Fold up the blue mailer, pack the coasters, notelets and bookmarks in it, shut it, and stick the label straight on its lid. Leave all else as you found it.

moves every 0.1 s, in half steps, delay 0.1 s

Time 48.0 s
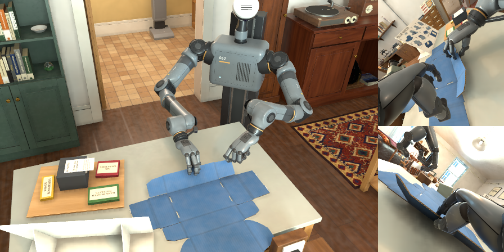C536 R508748514519587454534450420012t517534623i524553625m506572625r487553621e469724642 L548733514500600500581500559027t517483607i527424609m506456575r487460567e629718584

Rt504534484i499484491m500489497
Rt505533483i498480489m500491497
Rt505530485i498477488m500494498
Ri498475488m500497499r500499500
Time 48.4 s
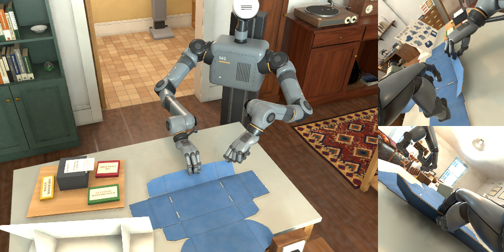C536 R508748514519587454533450420000t517542622i524556625m506561621r486558621e469724642 L548733514500600500581500559027t517483607i527424609m506456575r487460567e629718584

hold
Ri498474487
R501502502
hold
R501502502
Ri498473486r500498499
hold
Rr500495498
R511500510500504500500 L504500505
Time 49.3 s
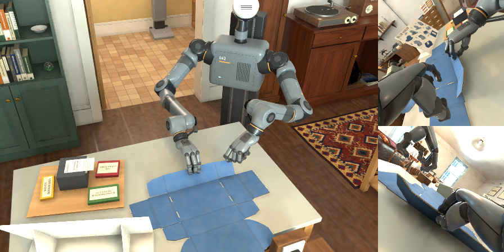C536 R508748514520586454533450420000t517542622i524556625m506560621r487557621e469724642 L548733514500600500581500559027t517483607i527424609m506456575r487460567e629718584

R527496525501512502500 L510500517499502498500
R536494538501516502500 L515500526501504497500
R539494545500516500500 L517500527501504497500
R539498550500514500500 L515500526501504497500
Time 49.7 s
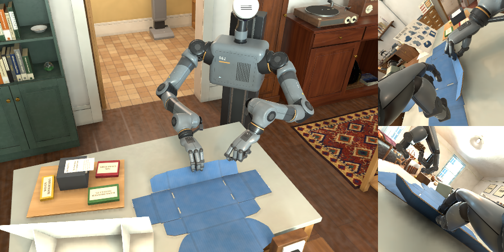C536 R513747520515587453526450417000t517542622i524555625m506560621r487556621e473734648 L551733518501600500582499558027t517483607i527424609m506456575r487460567e633720586

R539500554500514500500 L515502526503504496500
R541500558501514502500e519542535 L515500526504504498500
R543500562501512502500e519538535 L515500526504504498500
R544500563500510500500 L515500526503504496500
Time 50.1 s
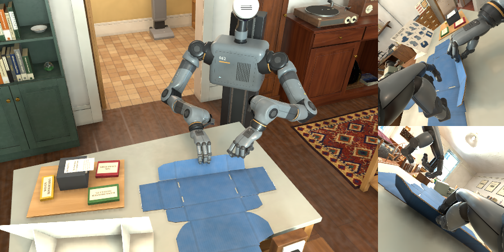C536 R522747532510587451517450415000t517542622i524555625m506560621r487556621e478744656 L554733524503600502583496555027t517483607i527424609m506456575r487460567e637721588

R544500563500510500500 L516500528501504497500
R543500566501510502500 L516500528501504497500
R543500566501510502500 L517500525503504496500
R544502563501510502500 L515500526503504496500
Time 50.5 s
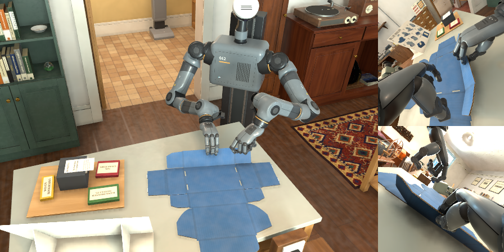C536 R531747547506586450509450414000t517542622i524555625m506560621r487556621e484752664 L558733530505600503585494553027t517483607i527424609m506456575r487460567e641722590

R543502562501508502500 L515500526503504496500
R538500562501508502500 L515502526503504496500
R537500558502508499500e520514528 L515500526502504499500
R535502554502506499500e516512524 L515500526502504499500
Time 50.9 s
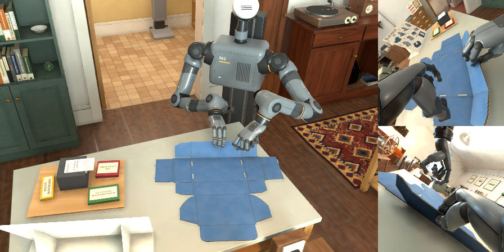C536 R539746560502586450503450414000t517542622i524555625m506560621r487556621e490757672 L561734536508600504586491550027t517483607i527424609m506456575r487460567e645723592

R532502549501506502500t506527486i498473485e517512523 L515502526503504496500
R527504543501504502500 L515502526503504496500
R524508537503504501500 L515500526501504497500
R517506521511502499500 L516500528501506497500
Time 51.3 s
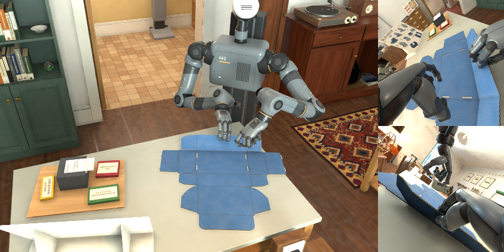C536 R546747571500586449499449414000t517542622i524555625m506560621r487555621e494759677 L565734541509599505588490547027t517483607i527424609m506456575r487460567e649723595

R507500497524502500500e515494457 L516500528503504496500
R502494481535500499500e502478421 L516502524503504496500
R500492476541500498500e488464406 L516502524503504496500
R498492477541500498500e482454407 L511502519
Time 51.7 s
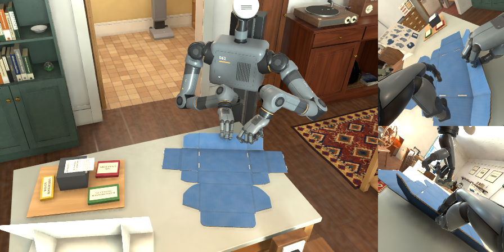C536 R547746571500594466497466406000t517541622i524555624m506560621r487555620e494755663 L568734548512599505589487544027t517483607i527424609m506456575r487460567e653723597

R498494477539498499500e481448414 L506502508502502499500
R499496474539498499500e482444420 L500500500
R498498472539500497500e484442425
R499500479530500499500e490454447
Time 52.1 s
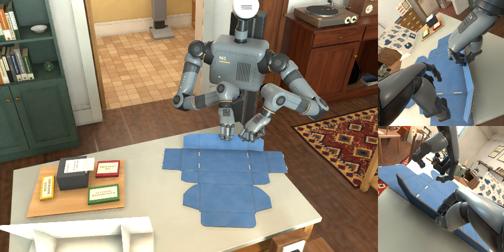C536 R547744567502600495498495400000t517541622i524554624m506560621r487555620e491743645 L569734550512599506589486543027t517483607i527424609m506456575r487460567e653724598

Rt506529485i498474486r500499499e496478478
hold
hold
R499508498r500497499 L502522499
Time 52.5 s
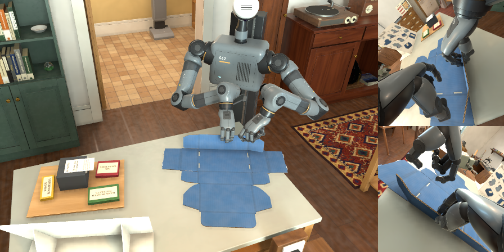C536 R547744565502600505498505400000t517541622i524554624m506560621r487555620e490740642 L569734550513599506589486543027t517483607i527424609m506456575r487460567e653724598

R499510498 L503544496
L503550496
R499510498502500499500 L502550495500498500500
L503552496
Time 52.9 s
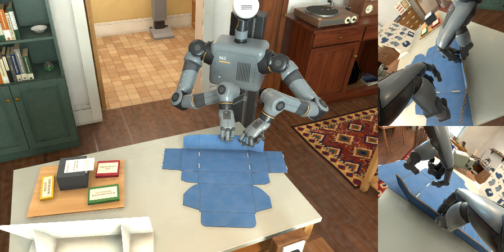C536 R547744565502600505498505400000t517541622i524554624m506560621r487554620e490740642 L570743549512599506589486543027t517483607i527424609m506456575r487460567e655727601

L506548499
L513534509
L519520517
L522508523
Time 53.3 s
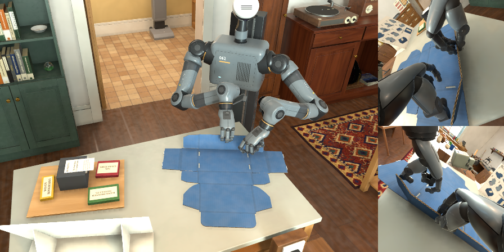C536 R547744565503600505498505400000t517541622i524554624m506560621r487554620e490740642 L572751551512599506589486543027t517483607i527424609m506456575r487460567e658729606

L519504526
L515504531
L509504533
L503504534
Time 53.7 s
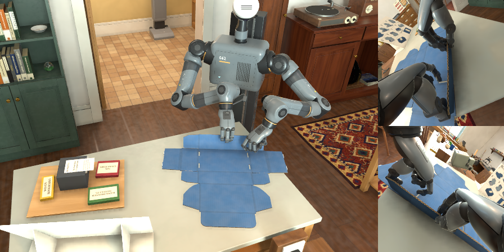C536 R547744565503600505498505400000t517541622i524554624m506560621r487554620e490740642 L576752557512599506589487544027t517483607i527424609m506456575r487460567e663730611

L499504531
L498502519
hold
hold
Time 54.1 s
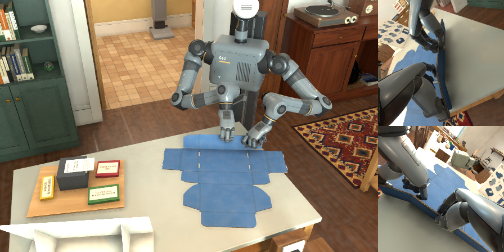C536 R547744565503600505498505400000t517540622i524554624m506560621r487554620e490740642 L576753562512599506589486543026t516483607i527424609m506456575r487460567e664730614

Rt505530485r500499500 L498500496t501501501
L498496481
L496492464
L492492455
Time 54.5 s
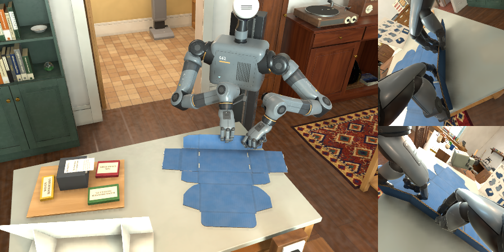C536 R547744566502600505498505400000t517540622i524554624m506560621r487555620e490740642 L576752560512599506589486543027t517484608i527424609m506456575r487460567e663730611

L487496455
L478500458
L471504463
L479504479
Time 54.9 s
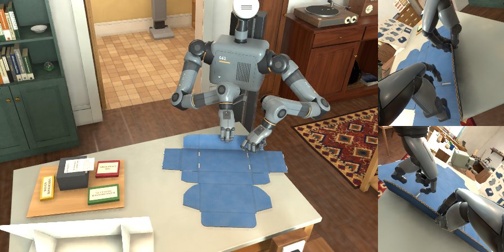C536 R547744565502600505497505400000t517540623i524554624m506560621r487555620e490740642 L572751551512599507589486543027t517484608i527424609m506456575r487460567e657729604

L492502493
hold
hold
hold
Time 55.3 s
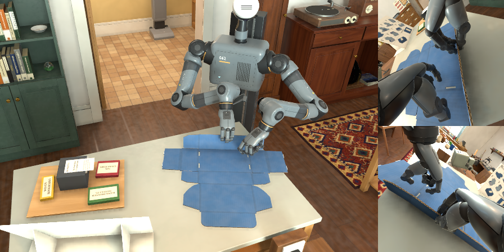C536 R547744565502600505498505400000t517540623i524554624m506560621r487555620e490740642 L570752549512599506589486543027t517484608i527424609m506456575r487460567e656729604

hold
Ri498474485r500499500 L501500497
L500502496
hold
Rr500501500
hold
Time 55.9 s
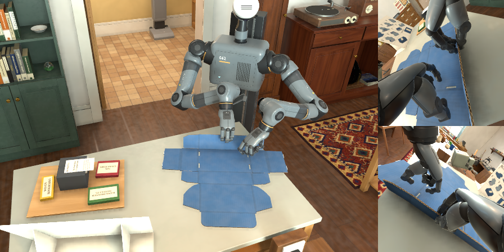C536 R547744565502600505497505400000t517540623i524554624m506560621r487555620e490740642 L570752549512599506589486543027t517484608i527424609m506456575r487460567e656729604

hold
Rt503516494i499486494 L495504471498500505500
Rt500499500i500499500r500499500 L489510445494500512500
Ri500501500m500501500r500501500 L487514435492500515500
Rt500499500i500502500m500502500 L489518441492500515500
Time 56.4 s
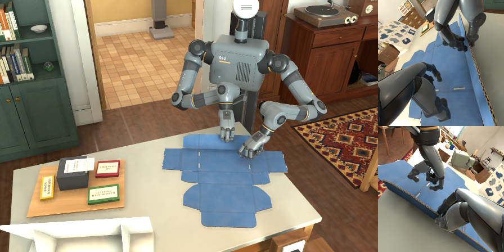C536 R547745566502600505498505400004t517537623i524554624m506560621r487555620e490740642 L568753539505600503590494544027t517484608i527424609m506456575r487460567e653730602

R499504494498500501500t500500499i500503500m500503500r500503500 L494522461494500510500
R501500493494500501500t500500499i500503500m500504500r500503500 L499526483
R503498492492500502500t500490500i501513500m500511502r499509500 L500528496499498503500
R502496495494500501500t500481500i502519500m500517503r499515500 L499524503
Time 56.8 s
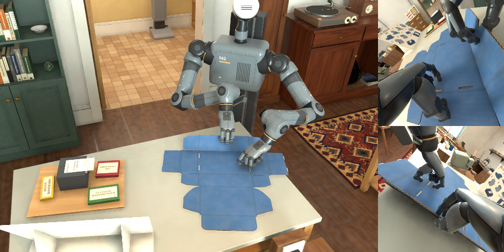C536 R547745564501600502498502400013t517534623i525560624m506566621r486560620e490740642 L567759534500600501590500544027t517484608i527424609m506456575r487460567e651732603

R501496493494500501500t500479500i502517500m500515503 L499516503t500499499
R500498491494500501500t500483499i501508500m500508502r499510500
R500498491494500501500t500495500m500501501
R500498491494500501500t500503500m500498500 L501514502i500500501
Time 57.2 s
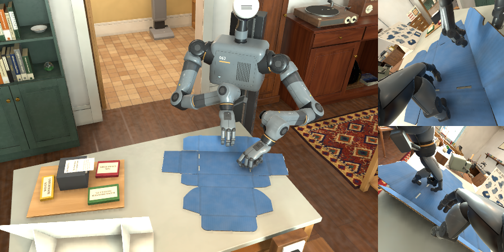C536 R547744563501600498497498400049t517512623i526575624m506580625r485574621e489740642 L567759534499600500589501545026t517483607i527424608m506456575r487460567e651732603

R502498490496500500500t500506501m500497500
R502498490496500500500t500507501m500496500 Lt500500501
R500498491494502501500t500506500
R501498493494502501500t501506500 Li500500502
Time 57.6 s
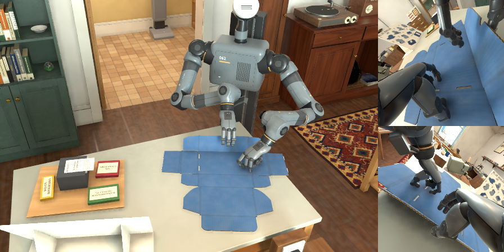C536 R548743561500600493497493400042t516517624i526575624m506575625r485575621e489740642 L567759534499600500589501545026t517483607i527424608m506456575r487460567e651732603

R501500493494500501500 Lt500501501
R500500491
R501500493498500501500
R500500496
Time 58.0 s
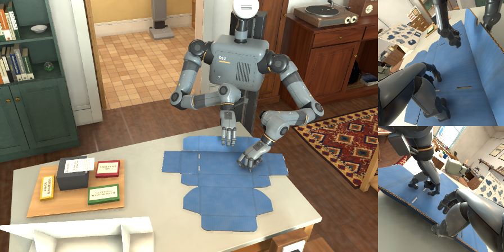C536 R548743560500599490497490401039t517519624i526575624m506575625r485575621e489740642 L567759534499600500589501545026t517483607i527425609m506456575r487460567e651732603

hold
Li500499502
R500500496497500499500
R502496486485500501500 L502518504i500498502
R502492477472500502500t500502499 L502520504
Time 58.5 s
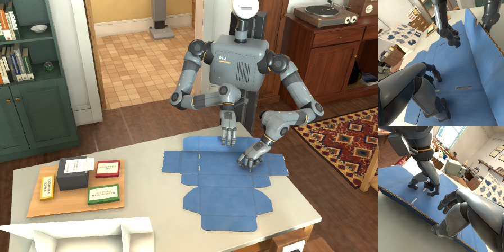C536 R548743559500599487497487401039t517519624i526575624m506575625r485575621e488740643 L567759534499600500589501545026t517483607i527425609m506456575r487460567e652733603

R502498466478500500500
R499508456488500499500
R499520452498500501500 L501520502
R500530453503500501500 Lt501501501
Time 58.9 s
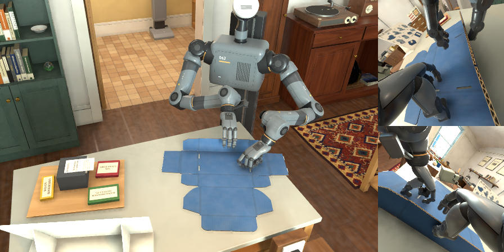C536 R548742551499597474497474403041t516518623i526575624m506575625r485575621e488740642 L567759534499600499589501545026t517483607i527425609m506456575r487460567e652733603

R498542459500500500500t501503500
R497546466495500498500 Li500498502
R499534479t502501501e495504504 Li500497502
R497528488t502502501
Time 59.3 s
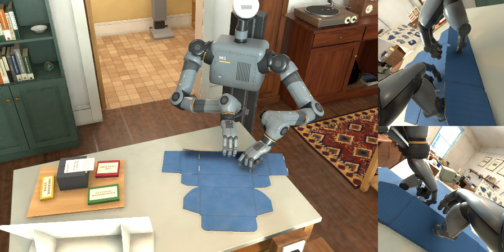C536 R548747544500596473497473404040t515519623i526575624m506575625r485575621e489739641 L567759534499600499589501545026t517483607i527424609m506456575r487460567e651733603

Rt503503501
hold
Rt504503501
Lt500501502
hold
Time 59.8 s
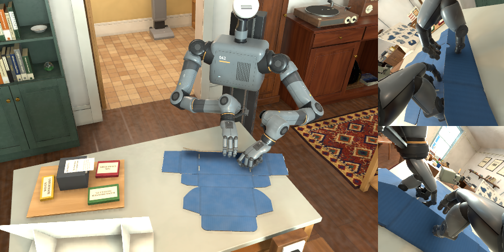C536 R548747544500596473497473404040t516518624i526575624m506575625r485575621e489739641 L567759534499600499589501545026t517483608i527424609m506456575r487460567e651733603

hold
Rt504503500
Li500498501
Rt505503500
hold
R498530492498502501500
Lt501502501
hold
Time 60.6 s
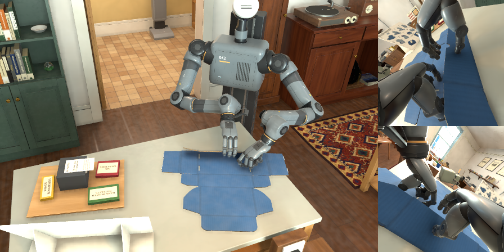C536 R548747544500596473497473404040t516519623i526575624m506575625r485575621e489739641 L567759534499600499589501545026t517483608i527424609m506456575r487460567e651733603

Rt505503501
Lt501502501
hold
hold
R498526492501500502500 Lt501502501
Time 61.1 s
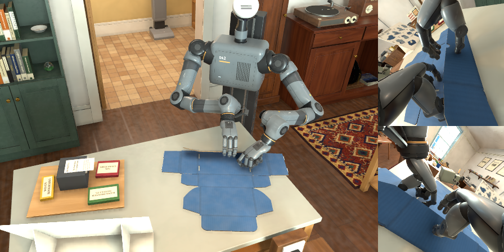C536 R548747544500596473497473404040t516519624i526575624m506575625r485575621e489739641 L567759534499600499589501545026t517483608i527424609m506456575r487460567e651733603

R499512503512502501500t505503500
R501496515521502499500
R501484530520500499500 Lt501502501
R499480540515500499500t501500500 L503520501501500497500
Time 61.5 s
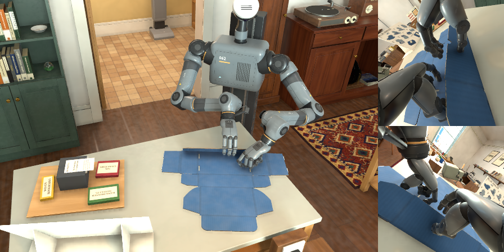C536 R548744550499599486497486401038t521521624i526575624m506575625r485575621e490738639 L567759534499600500590501544027t518484607i527424609m506456575r487460567e651733603

R495490545520500499500
R491500546526500499500t499500499
R488508548529500500500t497499499
R486510544527500500500t497498500
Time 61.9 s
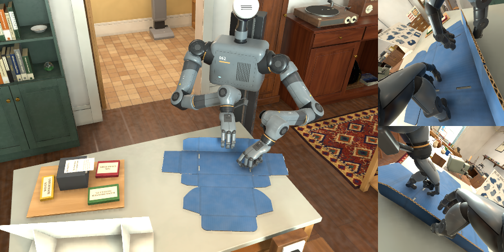C536 R546744560500600501497501400038t520521623i526575624m506575625r485575621e490738640 L567759534499600500590501544027t518484607i527424609m506456575r487460567e651733603

R492506526t497498500 Li500497502
R499502507506500499500 Lt500501501
R500502500
hold
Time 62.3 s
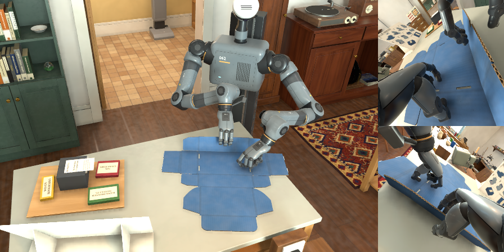C536 R545744564501600508497508400040t517519623i526575624m506575625r485575621e490739640 L567759534499600499590501544027t518484607i527424609m506456575r487460567e651733603

hold
hold
R499504494
Li500497503
hold
R498502496 Lt499501502
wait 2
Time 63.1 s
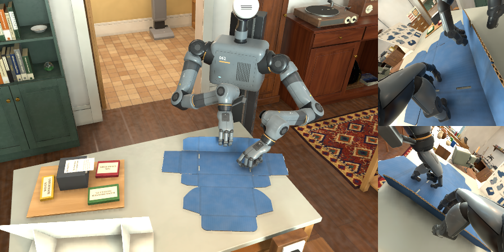C536 R545745563501600508497508400040t517519623i526575624m506575625r485575621e490739640 L567759534499600499590501544027t517484608i527425609m506456575r487460567e652733603

L503506501i500496502
L502494499
L500490487
L499492474t500499499i500499500
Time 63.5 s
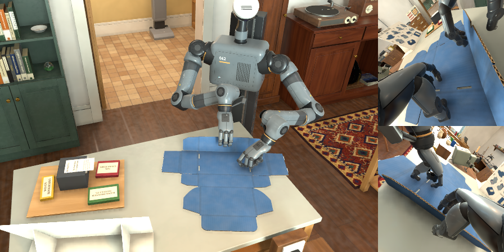C536 R545745563501600509497509400040t517519623i526575624m506575625r485575621e490739640 L567757533500600500590500544029t517484609i527421611m506456575r487460567e651732602

L499502474i500502498
R502500499498500501500 L499514480i500503498
R506498488485500501500 L499520489
R510494480470500501500 L501520497
